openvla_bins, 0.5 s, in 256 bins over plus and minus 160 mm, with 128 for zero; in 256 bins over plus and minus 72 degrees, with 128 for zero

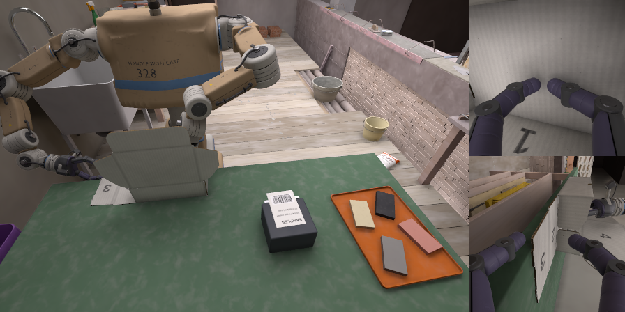R -488 57 872, 98 19 10, 21 -72 -66, 47, tips 0 -32 146, 0 31 147. L -187 82 826, -29 73 62, 95 16 25, 6, tips 0 8 142, 0 -14 146. Base. Camera 615, -5 -75 -66

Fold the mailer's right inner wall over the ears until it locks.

151 104 94 128 124 124 45 128 136 126 128 117 125 128 128 128 128 128 128 47 128 134 130 128 128 128 128 128 128
